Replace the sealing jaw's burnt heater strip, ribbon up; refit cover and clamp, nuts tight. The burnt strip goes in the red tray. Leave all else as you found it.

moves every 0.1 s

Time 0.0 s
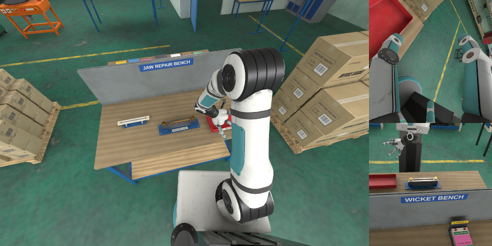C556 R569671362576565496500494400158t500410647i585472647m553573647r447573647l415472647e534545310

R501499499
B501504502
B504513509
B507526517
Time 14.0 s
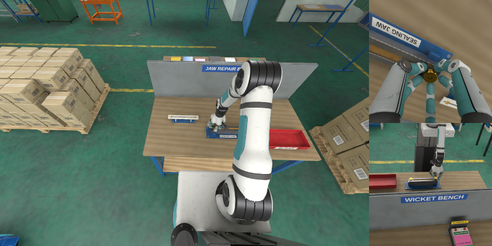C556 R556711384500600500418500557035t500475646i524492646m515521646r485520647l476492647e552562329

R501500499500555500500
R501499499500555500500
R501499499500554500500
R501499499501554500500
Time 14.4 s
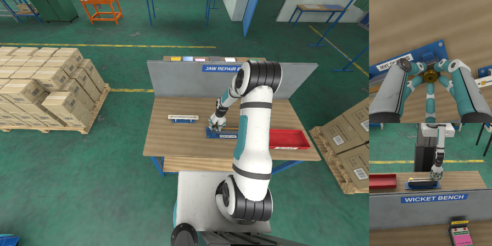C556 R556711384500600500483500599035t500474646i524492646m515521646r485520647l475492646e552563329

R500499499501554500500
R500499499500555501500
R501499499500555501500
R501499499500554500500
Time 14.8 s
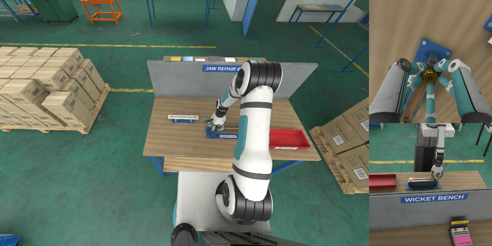C556 R556711384500600500560500580035t500474646i524492646m515521646r485520647l475492646e552563329

R501499499500554500500
R500499499500554500500
R501499499500554500500
R501499499500554500500
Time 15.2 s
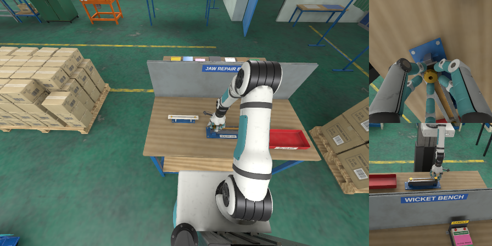C556 R556711384500600500599500514035t500474646i524492646m515521646r485520647l475492646e552563329

R501499499500555500500
R500499499500555500500
R500499499500554500500
R501499499500554500500
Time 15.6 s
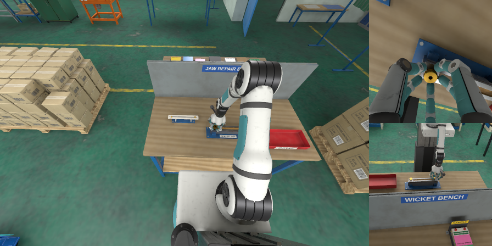C556 R556711384500600500579500439035t500474646i524492646m515521646r485520647l475492646e552563329

R501499499500555500500
R501500499500553500500
R500500499501536500500
R500499499501515500500
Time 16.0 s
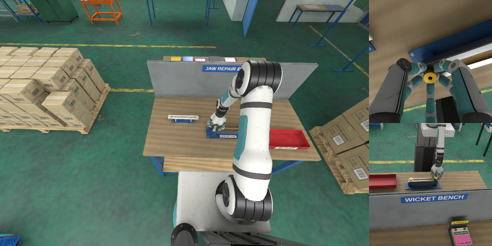C556 R556712384500600500521500402035t500474646i524492646m515521646r485520647l475492646e552563329

R501498499500503500500
R501499499
Rr501499500l501500500
R500499499500499500500t500504500i496502500m497497500r503496500l504501500
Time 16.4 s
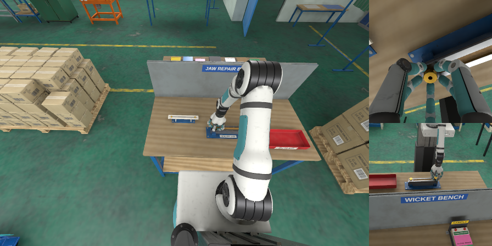C556 R556711384500600500518500402035t500474646i524492646m515521646r485520647l475492646e552563329

R501499499500498500500
R501499499500498500500t500504500i496502500m497496500r503496500l505502500
R501499499500497500500t500505500i495501500m497496500r503496500l505502500
R500499499500493500500t500499500i495501500m497496500r500499500l505502500
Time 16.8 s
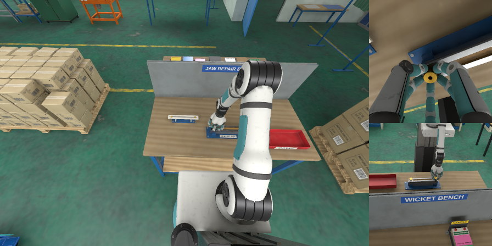C556 R556711384500600500521500402027t500478647i520494647m513518647r488517647l480493647e552563329

R501499499500487500500t500504498i494502497m496495497r505494496l506502497
R501500499500473500500t500510495i487504492m492488492r510487491l513505492
R501500499501457500500t500512494i485504490m491487490r511486490l515506490
R501499499501449500500t500510495i486504492m493487492
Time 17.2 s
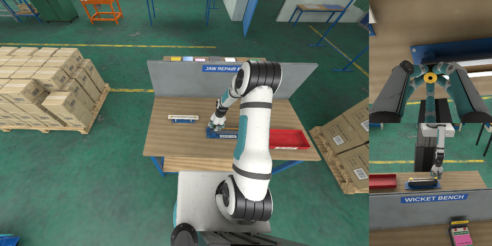C556 R556711384500600500557500418023t500480646i519495646m511517646r489515646l482493646e552563329

R501498499500447500500t500511494i484504491m492485491r511486490l515507491
R501498499500447500500t500513492i481505488m490483488r512483488l518508488
R501498499500446500500t500514492i480506488m489482488r513483487l519509488
R501498499500446500500
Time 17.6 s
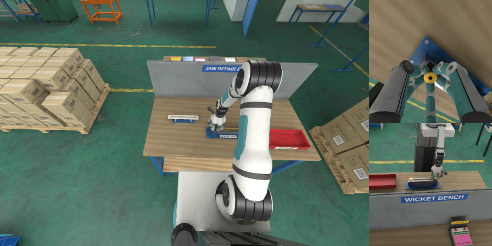C556 R556712383500600500598500481023t500480645i519494646m511516646r489515646l482493646e552563329

R500498499500447500500m490482488l518509488
R500498499500447500500
R500498499500446500500
R500498499500446500500
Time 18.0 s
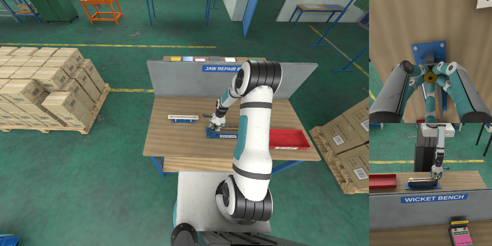C556 R556712383500600500583500556023t500480645i519495646m511516646r489515646l482493646e552563329

R500498499500447500500
R500498499500447500500
R500498499500446500500
R501498499500446500500
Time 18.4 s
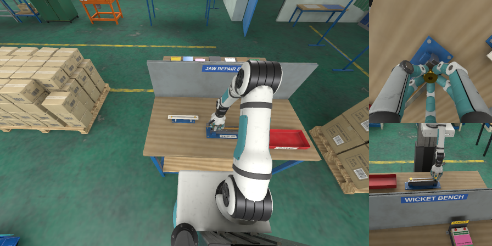C556 R556711384500600500519500598023t500480645i519495646m511516646r489515646l482493646e552563329

R501498498500447500500
R500498498500447500500
R500498498500446500500i480505488m491481488r512482488l518510488
R500498498500446500500
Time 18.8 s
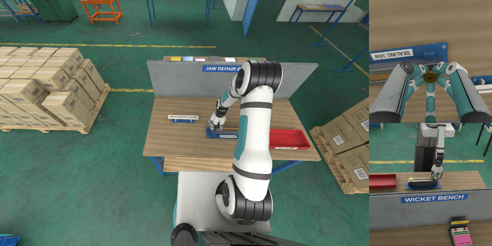C556 R556711384500600500444499583023t500480645i519494646m511516646r489515646l482494646e552562328

R501498498500447500500
R501498498500447500500
R501498498500446500500
R501498498500446500500
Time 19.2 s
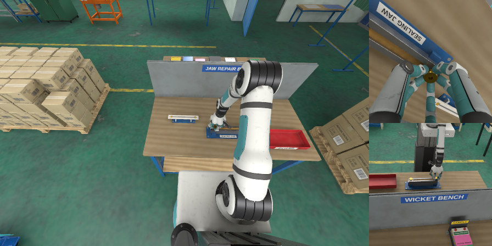C556 R556711384499600500402499519023t500480645i519494646m511516646r489515646l482494646e552562328

R501498498500446499500
R501498498500446499500
R501498498500447500500
R501498498500447500500
